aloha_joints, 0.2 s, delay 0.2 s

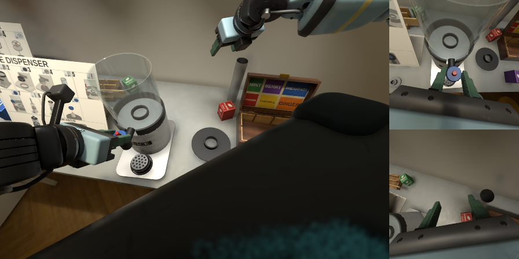R joints 146 67 -118 119 -108 68 62, 535 -350 280, 58 -6 -81, -11 -99 -1, 65. L joints 134 37 -113 135 -121 49 66, 417 40 219, 42 -46 -78, -74 -68 0, 35. Torso joints 446. Base. Camera 153 -34 546, 49 -27 -83, -48 -88 0
[2.332, 0.643, -1.964, 2.356, -2.107, 0.855, 1.143, 0.32, 2.552, 1.166, -2.064, 2.070, -1.884, 1.178, 1.083, 0.59, 0.446, 0.000, 0.000, 0.000]

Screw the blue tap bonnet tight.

[2.430, 0.692, -2.095, 2.234, -1.626, 0.527, 0.333, 0.27, 2.601, 1.157, -2.099, 2.067, -1.863, 1.173, 1.079, 0.59, 0.442, 0.000, 0.000, 0.000]
